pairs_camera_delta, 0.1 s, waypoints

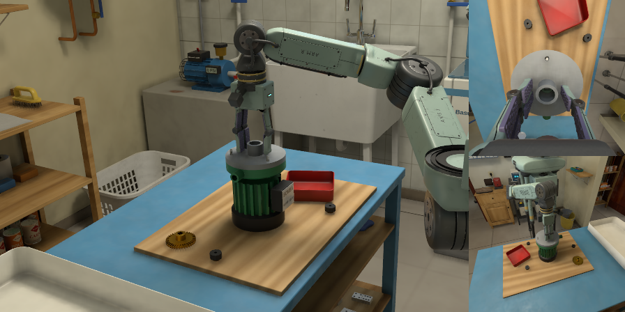R 47 -27 1344, 6 93 37, 84 15 -51, 51. Base. Camera 676, -6 -93 -37

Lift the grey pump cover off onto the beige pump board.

position x=+0 y=+0 z=+0 rotation rx=+0.0 ry=-0.6 rz=-0.3 grip=-40 | base forward=+0 left=+0 turn_left=+0.0
